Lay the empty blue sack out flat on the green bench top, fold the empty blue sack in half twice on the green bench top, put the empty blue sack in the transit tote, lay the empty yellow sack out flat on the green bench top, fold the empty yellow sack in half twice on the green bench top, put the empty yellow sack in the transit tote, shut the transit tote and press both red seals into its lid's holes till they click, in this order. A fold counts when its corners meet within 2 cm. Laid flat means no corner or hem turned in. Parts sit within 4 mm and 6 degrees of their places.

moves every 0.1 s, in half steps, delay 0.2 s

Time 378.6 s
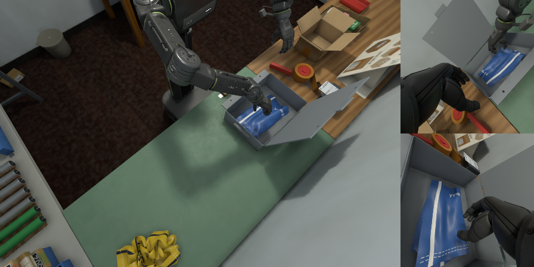C570 R570709357498599490600502504030t512518605i518561606m503561605r490561603l477563592e482628356 L584669418501600500451500587050t513492605i517430605m504429605r489429602l476427591e600614508

hold
hold
hold
hold
hold
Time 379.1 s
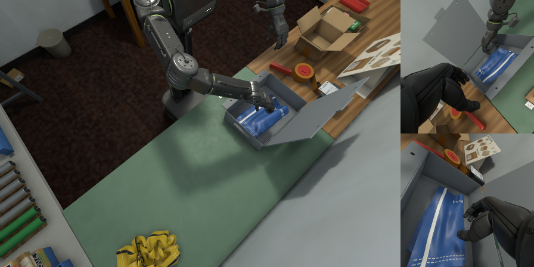C570 R571707357501600494598500520030t512518605i518561606m503561605r490561603l477563592e480633355 L579668421500600500451500587050t513492605i517430605m504429605r489429602l476427591e600614510

hold
hold
R497500500 L496500499
hold
hold
R496498501
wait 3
B502507500
B505520500
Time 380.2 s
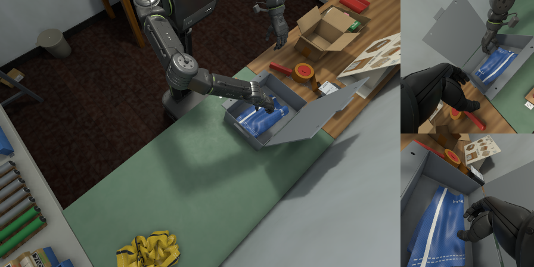C570 R571707357501600494598500520030t512518605i518561606m503561605r490561603l477563592e480633355 L578668421500600500451500587050t513492605i517430605m504429605r489429602l476427591e600614509

B509535499
B511544499
B512547499
B510542500
B508530500
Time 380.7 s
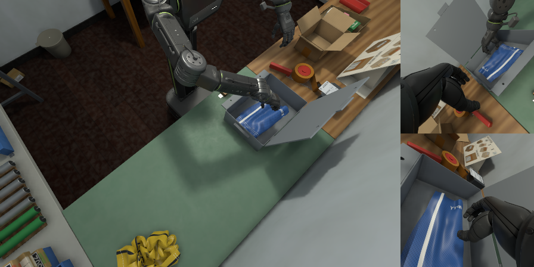C570 R581707363502600494598500520030t512518605i518561606m503561605r490561603l477563592e491633361 L589668426500600500451500587050t513492605i517430605m504429605r489429602l476427591e611614515

B504514500
hold
hold
hold
hold
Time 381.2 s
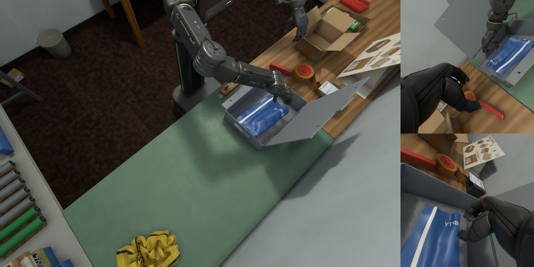C570 R594707369501600494598500520030t512518605i518561606m503561605r490561603l477563592e502633366 L601668433500600500451500587050t513492605i517430605m504429605r489429602l476427591e623613520

hold
hold
hold
hold
hold
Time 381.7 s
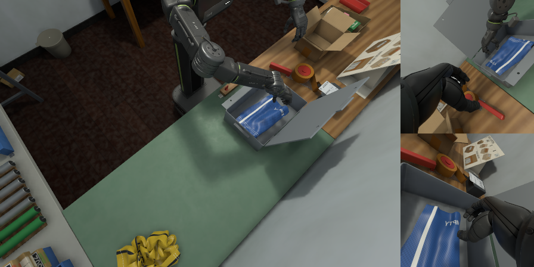C570 R594707369501600494598500520030t512518605i518561606m503561605r490561603l477563592e502633367 L601668433500600500451500587050t513492605i517430605m504429605r489429602l476427591e623614521

hold
hold
R501506501500492500500t500495500i500505500m500505500r500505500l500505500
R503514503501486501500t500489500i500511500m500511500r500510500l500511500
R504520501503480500500t500484500i500516500m500516500r500515500l500515499
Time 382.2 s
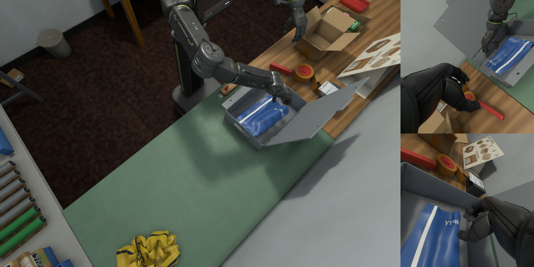C570 R593707369501600494598500520030t512518605i518561606m503561605r490561603l477563592e502633367 L601668432500600500451500587050t513492605i517430605m504429605r489429602l476427591e623614521

R506524503504478501500t500486500i500514500m500514500r500513500l500512498
R504524501503476500500m500508500r500509499
R504526504503476500500
R504524504503476500500
R504524504503476500500
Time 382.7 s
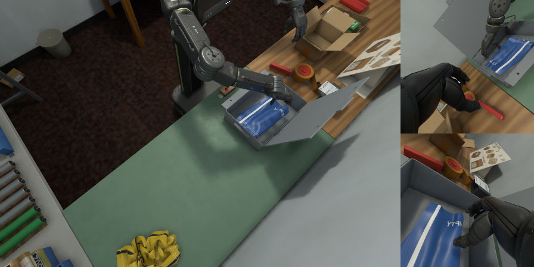C570 R595711369501600496595500532064t512501605i518578606m503578605r490577603l476579590e504640368 L601668432500600500451500587050t513492605i517430605m504429605r489429602l476427591e623614521

R506524503504476501500
R504524501503476500500
R506524503504476501500
R504526501503476500500
R506534503503480500500
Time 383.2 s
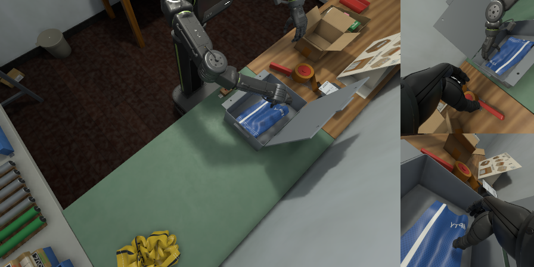C570 R596716369501600498588500547066t512500605i518579606m503578605r490579602l476579590e508648372 L601668432500600500451500587050t513492605i517430605m504429605r489429602l476427591e623614521

R506548506503482500500
R506564506
R504574504500494500500
R497566506
R496544507e549516570
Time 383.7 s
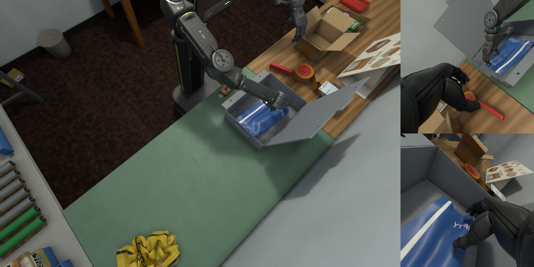C570 R598724370501600501581499559066t512500605i518579606m503578605r490579602l476579590e516655381 L601668432500600500451500587050t513492605i517430605m504429605r489429602l476427591e623614521

Re526506539
hold
Rt501500500
hold
Rr500499501
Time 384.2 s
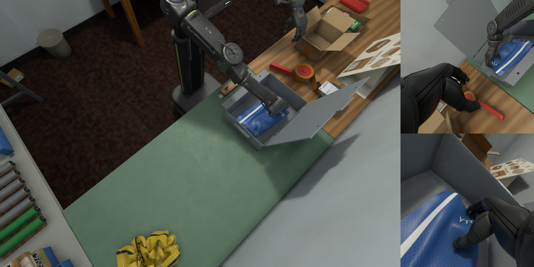C570 R598733370501600501580499560066t512500605i518579606m503578605r490579602l476579590e525660393 L601668433500600500451500587050t513492605i517430605m504429605r489429602l476427591e623614521

hold
hold
R493492502t500502500i500499500m500497500r500497500l500499500e483496475
R493488502t500508500i500494500m500492500r500492500l500494502e474492464
R493488502t500512500i500490500m500488500r500489500l500489502e477492466
Rt500511500i500490500m500488500r500489500l500485501e488494483
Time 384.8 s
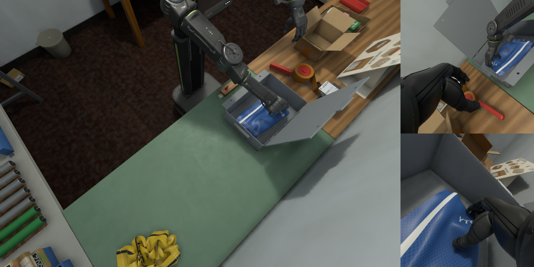C570 R599732370501600500580499560064t513501605i518578606m503577605r490578602l477578590e525659392 L601668432500600500451500587050t513492605i517430605m504429605r489429602l476427591e623614521

Rt500511500i500491500m500488500r500489500l500488500
Rt500510500i500490500m500488500r500488500l500490499
Rt500510500i500488500m500488500r500487500l500490500
Rt500510500i500487500m500495500r500494499l500495500
Rt500509500i500492500m500495500r500494499l501495500
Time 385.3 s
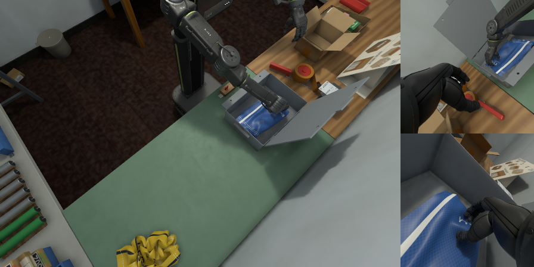C570 R598731370501600500580499560031t513517605i518563606m503558605r490560603l476560592e522658388 L601668432500600500451500587050t513492605i517430605m504429605r489429602l476427591e622614521

Rt500505500i500495500
Rt500501499i500496499m500498499r500495500l500496500
Rt501512496i500490497m500495498r500491500l500492500
Rt501520493i499487496m501493498
R496496501501500499500t501517495i499490497m501495499
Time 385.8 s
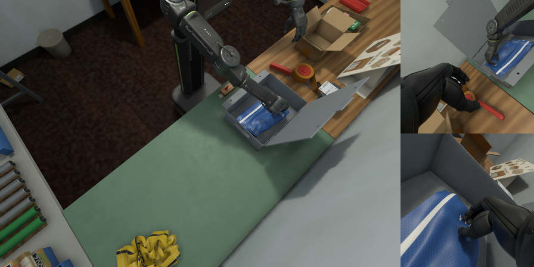C570 R598731370501600500580499560014t513525605i518551606m503552605r490552602l477553592e522658388 L601668432500600500451500587050t513492605i517430605m504429605r489429602l476427591e622614521

Rt500506498i500497499
Rt501500500i500497499r500498500l500498500
R494498503t500498501i500498500r500498500l500498500
Rt500497501i500499500m499501501r500498500l500498500
R494498503500500497500t500496501r500498500l500498500
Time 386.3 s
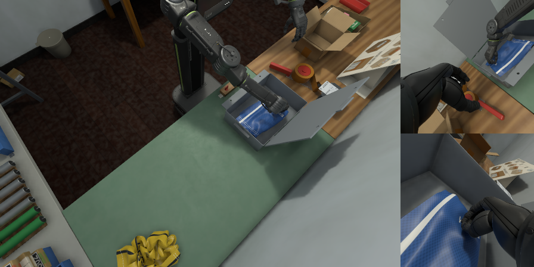C570 R598731370501600501580498560000t513536602i517544604m504546604r490544602l477546592e522658388 L601668432500600500451500587050t513492605i517430605m504429605r489429602l476427591e622614521

Rt500497501i500500501
Rt500497501
Ri500501500
Rt500498501r500499500l500499500
Ri500501500
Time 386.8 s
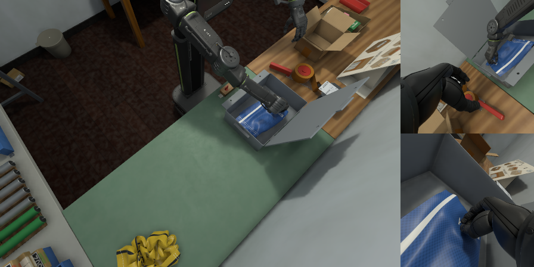C570 R598731370502600501580497560002t513531603i517545605m503547605r490542602l477544592e521658387 L601668432500600500451500587050t513492605i517430605m504429605r489429602l476427591e622614521

hold
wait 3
R493496502
hold
Rt500499500
hold
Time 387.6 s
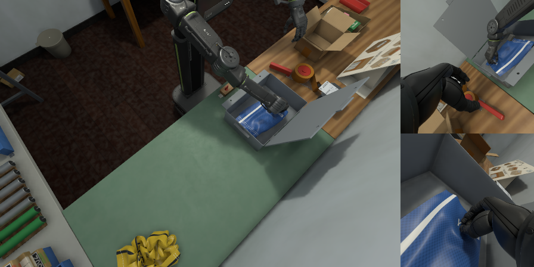C570 R598731370502600501580497560004t513530604i517545605m503547605r490541602l477543592e521658387 L601668432500600500451500587050t513492605i517430605m504429605r489429602l476427591e622614521

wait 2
R494494503
R494490503t500504499i500498499m500499500
R494488500t501509498i500495499m500498500
R494488500t501510497i500495498
Rm500498500
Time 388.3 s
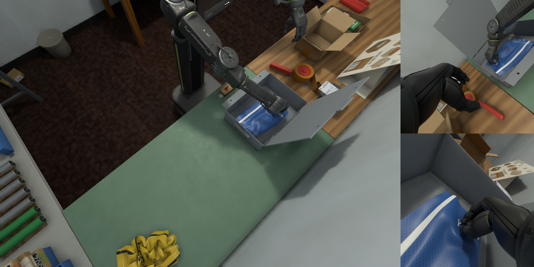C570 R598731370502600501580497560004t513529604i517545605m503547605r490541602l477543592e520658385 L601668432500600500451500587050t513492605i517430605m504429605r489429602l476427591e622614521

Ri500496498m500498499r500499500l500499500
Rt500499502i500498501m500496501r500497500l500497500
hold
Rt500500502i500496500m500496501
Rt500504501i500495499m500495500
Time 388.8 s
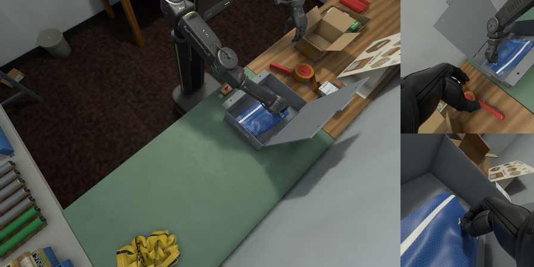C570 R598730370502600501580497560000t513535603i518543605m503544604r489540602l476542592e519657384 L601668432500600500451500587050t513492605i517430605m504429605r489429602l476427591e622614521

R496496501t500496500i500507500m500508500r500510500l500510500
R496494504499500499500t500491499i500512500m500514499r499518502l500516500
R496490504t501489499i500514500m500518500r500521501l500521501
R494490503496500499500t500481499i499517500m501516500r500518500l500519500
R494490503496500499500t500480500i500520500m501516500r501517499l501518500
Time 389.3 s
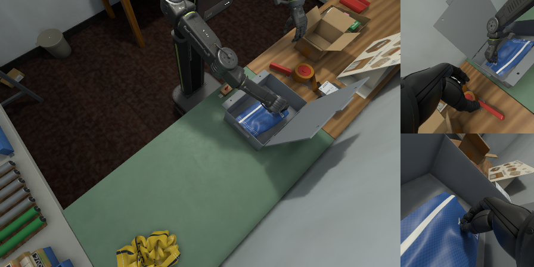C570 R598730370502600501580497560003t512531605i518546605m503547605r489546602l476547592e519657384 L601668432500600500451500587050t513492605i517430605m504429605r489429602l476427591e622614521

R493490504t500479500i500521500m500517500r500518499l501516499
R494488503497500497500t500485500i500517500m500516500r500515499l501512498
R494488503497498497500m500511500
R494488503496498496500r500504500l500505498
R494490503l500503499
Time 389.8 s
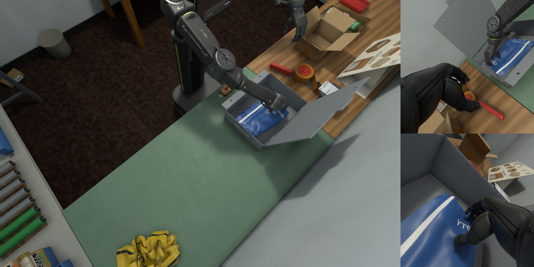C570 R598728371503600499580498560052t513506605i518573606m503570606r489573603l477574592e516655380 L601668432500600500451500587050t513492605i517430605m504429605r489429602l476427591e622614521

R494490503497500497500t500499500m500501500l500501500
R496490504497500497500l500501500
R496488501496500499500
R494488503496500499500
R496488501496500499500
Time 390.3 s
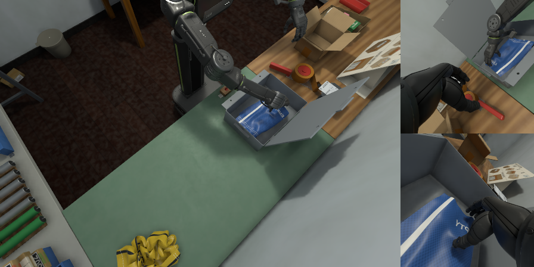C570 R597726371505600496580498560066t512500605i518579606m504578605r489579602l477580590e514653378 L601668432500600500451500587050t513492605i517430605m504429605r489429602l476427591e622614521

R496490504497500497500
R496490504497498497500
R494490503497498497500
R494490503497500497500
R496490501496500499500
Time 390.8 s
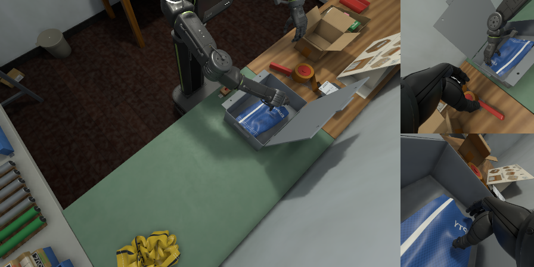C570 R597725371506600494580499560066t512500605i518579606m504578606r489579602l477580590e512651376 L601668432500600500451500587050t513492605i517430605m504429605r489429602l476427591e622614521

R497490503497500497500
hold
hold
hold
hold
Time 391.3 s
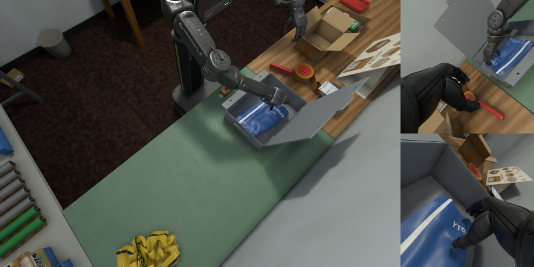C570 R597723371508599491579499561066t512500605i518579606m504578606r489579602l477580590e510650374 L601668432500600500451500587050t513492605i517430605m504429605r489429602l476427591e622614521

hold
hold
R497500500
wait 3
R500530503499506501500
R500558503499510501500
R500572503
R500564503499506499500
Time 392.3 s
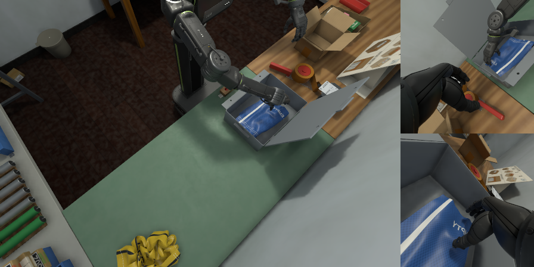C570 R597724371508599491580499560066t512500605i518579606m504578606r489579602l477580590e511650374 L601668432500600500451500587050t513492605i517430605m504429605r489429602l476427591e622614521

R499542501
Ri500501500r500498500l500498501
Rt501506501i500498500m500499500r500495500l500495502
Rt501511501i500496501m500497500
Rt501513501i500494501
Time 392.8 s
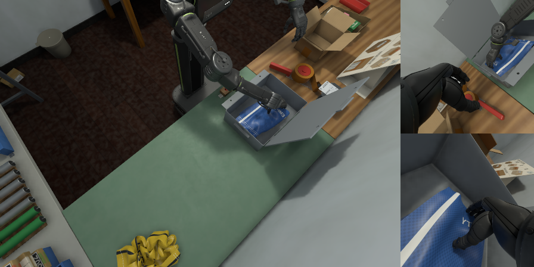C570 R598734372507599490582499557067t512499605i518579606m504578606r489579602l477580590e513658380 L601668432500600500451500587050t513492605i517430605m504429605r489429602l476427591e623614521

Ri500495500
Rt501510500i500496500
Rt502517500i500493500m500497500r500498500
Rt503528496i500487500m500493499r500497500l500499500
Rt504533494i500484499m500491499r500497500l500497500
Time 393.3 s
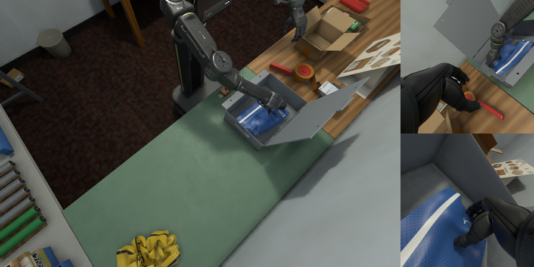C570 R598734371507599490582500557059t511504605i517575606m504576606r489575602l477575592e514658380 L601668432500600500451500587050t513492605i517430605m504429605r489429602l476427591e623614520

Rt504530492i500484497m500490498r500494500l500495500
Rt504524491i500480496m500485498r500490500l500491500
Ri500481496m500485498r500485500l500487500
R494506500500500500500t501511495i500485496m500487498r500487500l500487500
Rt501510496i500487497m500491499r500489500l500490500
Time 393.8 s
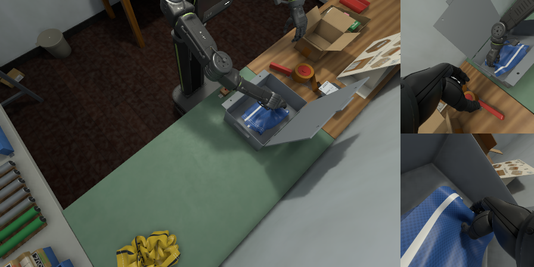C570 R598735372508599490582499557012t514537599i517559604m504563604r489569602l477569592e514658380 L601668432500600500451500587050t513492605i517430605m504429605r489429602l476427591e623614521

Rt501511495i500487496m500492498r500492500l500493500
Rm500492498
R494506500t501514494i500486496m500492498r501494499l500496500
Ri500485496m501492498l500497500
Rt501514493l500497500
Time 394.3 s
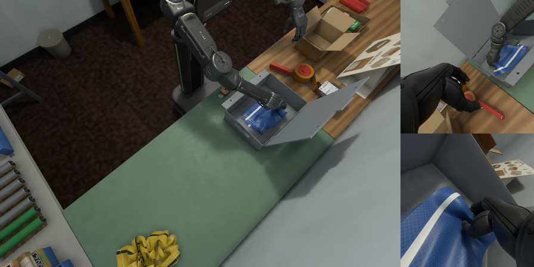C570 R598734372508599491582499557003t515539599i517554604m503554604r489555603l477555592e513658380 L601668433500600500451500587050t513492605i517430605m504429605r489429602l476427591e623614521

R494508500500500500500t501515493i499484495m501491497r500495499l500497500
Rt500513494i499486495m500492497r500494499l500497500
Rt500511496i499487496m500493498
Rt500509497i500488496l500498499
R494508500501500501500t500507498i500489497m500494498r501495498
Rt499505498i500490497m500495498l501498500
Rt499503500i499492498
R494508500500500500500t499502500m500496499r500498499
Rt499501500i500493498
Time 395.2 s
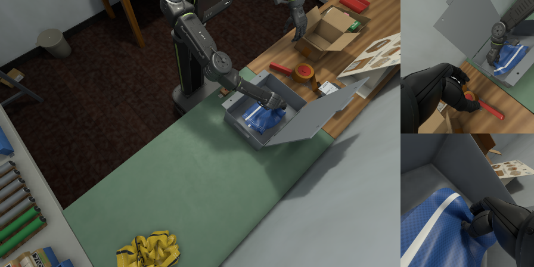C570 R598734372509599491582498557002t515537600i518553605m503551605r490551602l476550592e513658380 L601668433500600500451500587050t513492605i517430605m504429605r489429602l476427591e623614521

Rt499501500
Rt498500501i500494499m500497499
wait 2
R493504499t498500500r500499500
R493502499t499501500i500494498l500499499
R494498500t499502500
hold
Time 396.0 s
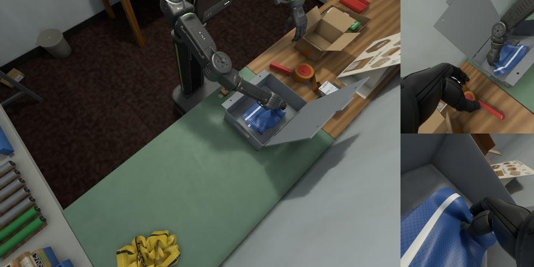C570 R598734372509599491582498557004t515536602i517553606m503551605r489550602l477549592e513658380 L601668433500600500451500587050t513492605i517430605m504429605r489429602l476427591e623614521

R494498500r500498499
hold
Ri500494498m501497499
Rl500499500
hold
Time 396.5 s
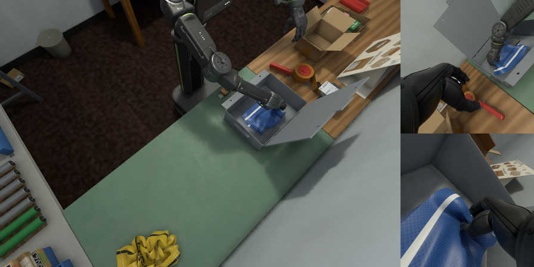C570 R598734372509599491582498557003t515535602i518552605m503550605r489550602l477548591e512658379 L601668432500600500451500587050t513492605i517430605m504429605r489429602l476427591e623614521

Rt499503499
R489478495501498501500
R474442483501496501500
R459406474501494504500e457430444
R450384468501494504500e448414439
R444376466503492506500e444412446
R441376463503492506500e443420453
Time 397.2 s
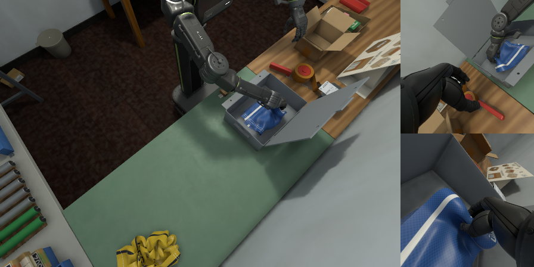C570 R594725369508599491581499558004t515534603i518551605m504549605r489549602l477547591e509653374 L601668432500600500451500587050t513492605i517430605m504429605r489429602l476427591e623614521

R437378459503492506500e436428460
R434382456504492504500e436434466
R430384452503492503500
R427388449503492503500
R428388448503492503500
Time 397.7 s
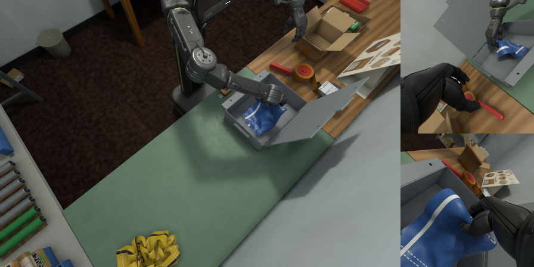C570 R583702361505600493578500562004t515534603i518551605m504549605r489549601l477547591e496637364 L601668432500600500451500587050t513492605i517430605m504429605r489429602l476427591e623614521

R428388448503492503500
R430388449e449452490
R430386449e449452492
R441404457e462454496
R460436472e476472499
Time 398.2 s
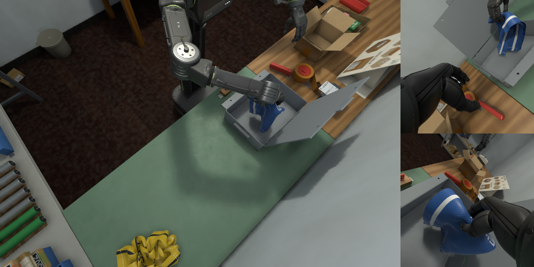C570 R569680351505600494575500566004t515534603i518551605m504549605r489549601l477547591e483627360 L601668432500600500451500587050t513492605i517430605m504429605r489429602l476427591e623614521

hold
hold
hold
hold
hold
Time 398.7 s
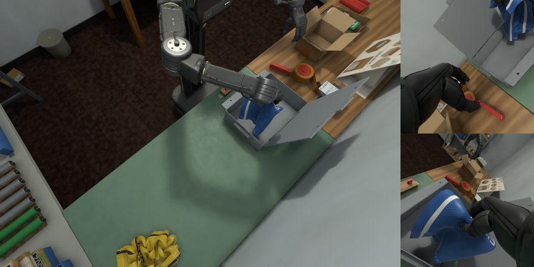C570 R563670347504600495575500566004t515534603i518551605m504549605r489549601l477547591e477621360 L601668432500600500451500587050t513492605i517430605m504429605r489429602l476427591e622614521

hold
hold
R500498503
hold
hold
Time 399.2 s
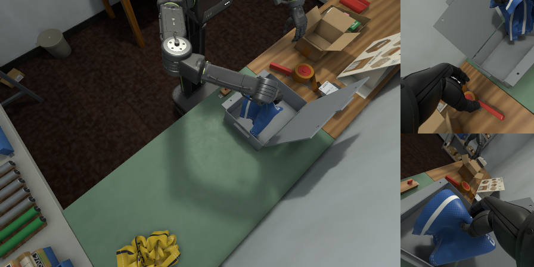C570 R563670347504600495575500566004t515534603i518551605m504549605r489549601l477547591e477621360 L601668432500600500451500587050t513492605i517430605m504429605r489429602l476427591e623614521

hold
hold
hold
hold
hold
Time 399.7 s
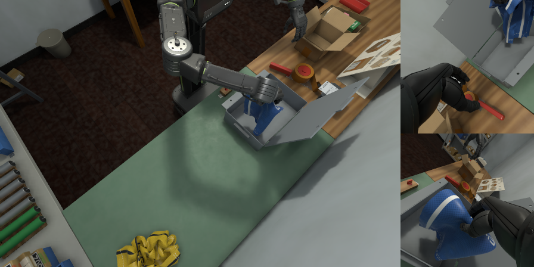C570 R563670347504600495575500566004t515534603i518551605m504549605r489549601l477547591e477621360 L601668432500600500451500587050t513492605i517430605m504429605r489429602l476427591e623614521

hold
hold
hold
hold
hold
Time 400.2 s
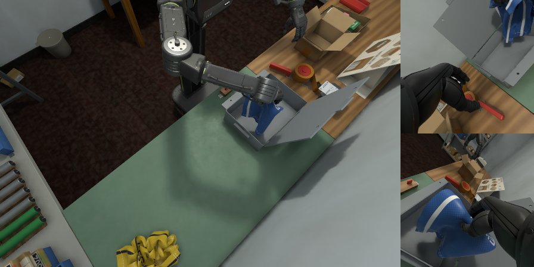C570 R563670347504600495575500566004t515534603i518551605m504549605r489549601l477547591e477621360 L601668432500600500451500587050t513492605i517430605m504429605r489429602l476427591e623614521

hold
hold
hold
hold
hold
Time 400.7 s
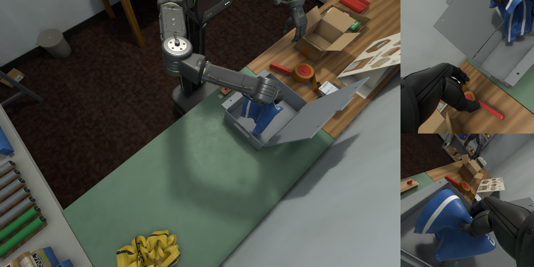C570 R563670347504600495575500566004t515534603i518551605m504549605r489549601l477547591e477621360 L601668432500600500451500587050t513492605i517430605m504429605r489429602l476427591e623614521

hold
hold
hold
hold
hold
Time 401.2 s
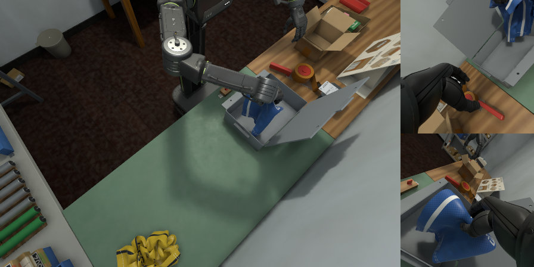C570 R563670347504600495575500566004t515534603i518551605m504549605r489549601l477547591e477621360 L601668432500600500451500587050t513492605i517430605m504429605r489429602l476427591e623614521

hold
hold
hold
hold
hold
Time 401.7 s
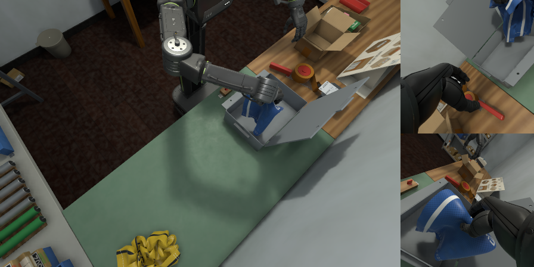C570 R563670347504600495575500566004t515534603i518551605m504549605r489549601l477547591e477621360 L601668432500600500451500587050t513492605i517430605m504429605r489429602l476427591e623614521

hold
hold
hold
hold
hold
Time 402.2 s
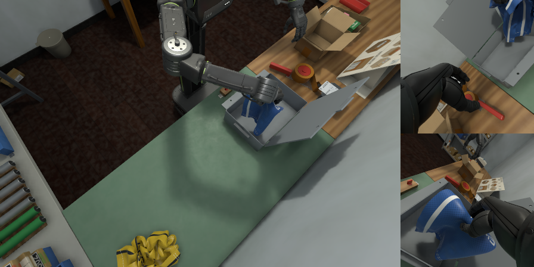C570 R563670347504600495575500566004t515534603i518551605m504549605r489549601l477547591e477621360 L601668432500600500451500587050t513492605i517430605m504429605r489429602l476427591e623614521

hold
hold
hold
hold
hold
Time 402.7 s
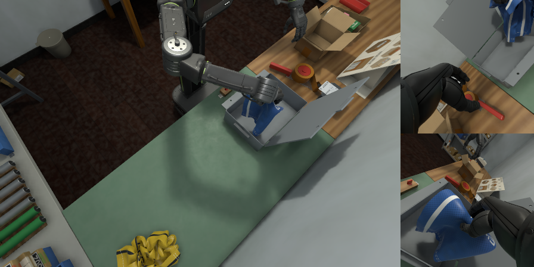C570 R563670347504600495575500566004t515534603i518551605m504549605r489549601l477547591e477621360 L601668432500600500451500587050t513492605i517430605m504429605r489429602l476427591e623614521

hold
hold
hold
hold
hold
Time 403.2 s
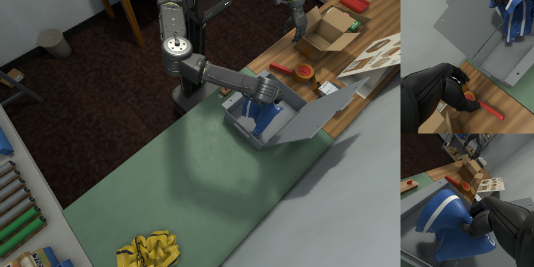C570 R563670347504600495575500566004t515534603i518551605m504549605r489549601l477547591e477621360 L601668432500600500451500587050t513492605i517430605m504429605r489429602l476427591e623614521

hold
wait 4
R476458508
R452422515500498500500
R423402528
R402410541501498501500e403466506
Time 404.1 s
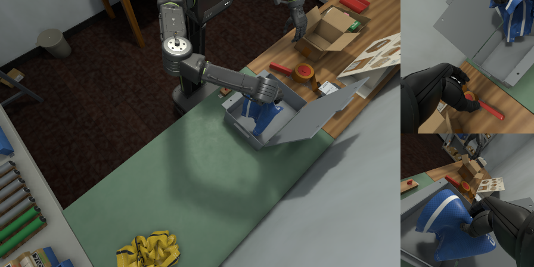C570 R563670347504600495575500566004t515534603i518551605m504549605r489549601l477547591e477621360 L601668432500600500451500587050t513492605i517430605m504429605r489429602l476427591e623614521

R385438556504500504500e390478510
R377466564507500507500e381492516
R373486572510500507500e379506522
R377496573510500507500
R408498555
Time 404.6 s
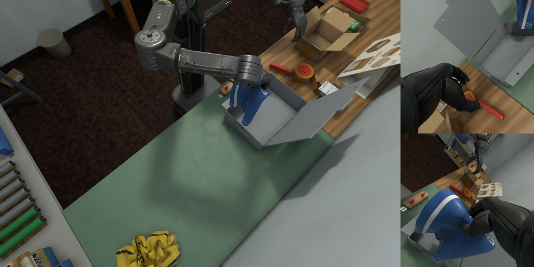C570 R545655355503600495575501566004t515534603i518551605m504549605r489549601l477547591e457615362 L601668432500600500451500587050t513492605i517430605m504429605r489429602l476427591e622614521

hold
R479498516503498503500
hold
R500500503
hold
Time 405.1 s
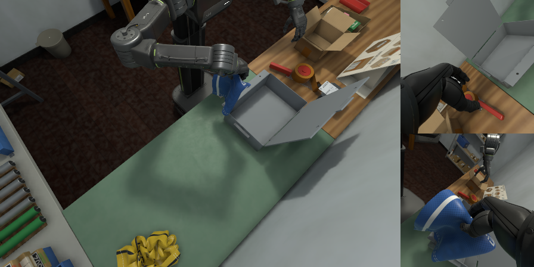C570 R528654365501600499575500566004t515534603i518551605m504549605r489549601l477547591e442617366 L600668432500600500451500587050t513492605i517430605m504429605r489429602l476427591e623614521

hold
hold
hold
hold
hold
